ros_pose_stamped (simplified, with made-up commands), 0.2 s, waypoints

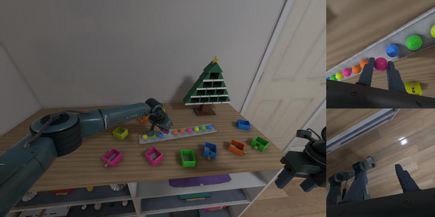R 248 -420 118, -1 0 -100, -26 -97 0, 60. L 603 -85 54, 29 -28 -91, 70 71 1, 26. Base. Head -7 32. Camera 118 -12 502, 84 -11 -53, -13 -99 0
right_pose: {position: {x: 0.2483, y: -0.4201, z: 0.1175}, orientation: {x: 0.991, y: -0.130, z: -0.004, w: 0.002}}
right_gripper: {position: 0.0598}
left_pose: {position: {x: 0.6029, y: -0.0846, z: 0.0539}, orientation: {x: 0.373, y: 0.904, z: -0.076, w: 0.193}}
left_gripper: {position: 0.0264}
base: {forward: 0.0000, left: 0.0000, turn_left: 0.000}
head: {pan: -0.130, tilt: 0.560}

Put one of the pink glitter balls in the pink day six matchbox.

right_pose: {position: {x: 0.2482, y: -0.4201, z: 0.1176}, orientation: {x: 0.991, y: -0.130, z: -0.004, w: 0.002}}
left_pose: {position: {x: 0.5827, y: -0.0399, z: 0.0781}, orientation: {x: 0.489, y: 0.851, z: -0.096, w: 0.167}}
left_gripper: {position: 0.0235}
